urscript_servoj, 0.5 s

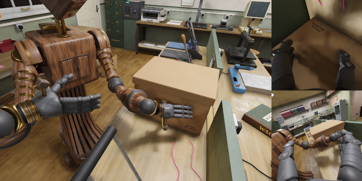R joints 61 20 70 112 -102 57, 624 -177 1214, -11 99 -3, 97 10 -24, 126, tips 0 -75 145, 23 74 147, 0 74 147, -23 74 147. L joints 55 -16 51 -67 -92 30, 765 264 926, 27 81 -52, -75 -16 -64, 126, tips 0 75 145, 23 -74 147, 0 -73 147, -23 -74 146. Torso joints 635. Camera 1058 -345 1506, -59 58 -56, 68 73 3
servoj([1.0722, 0.3491, 1.2280, 1.9508, -1.7879, 0.9997]) # right
rq_move(0) # right
set_thumb([0.000, -0.075, 0.145]) # right
set_index([0.023, 0.074, 0.147]) # right
set_middle([0.000, 0.074, 0.147]) # right
set_ring([-0.023, 0.074, 0.147]) # right
servoj([0.9678, -0.2738, 0.8868, -1.1707, -1.6048, 0.5164]) # left
rq_move(0) # left
set_thumb([0.000, 0.075, 0.145]) # left
set_index([0.023, -0.074, 0.147]) # left
set_middle([0.000, -0.073, 0.147]) # left
set_ring([-0.023, -0.074, 0.146]) # left
set_torso([0.635])

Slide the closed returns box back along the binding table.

servoj([1.0718, 0.3481, 1.2314, 1.9500, -1.7868, 1.0019]) # right
set_middle([0.000, 0.073, 0.147]) # right
servoj([0.8917, -0.2380, 1.0262, -1.1589, -1.6077, 0.4461]) # left
set_thumb([0.000, 0.076, 0.145]) # left
set_index([0.023, -0.073, 0.146]) # left
set_middle([0.000, -0.074, 0.147]) # left
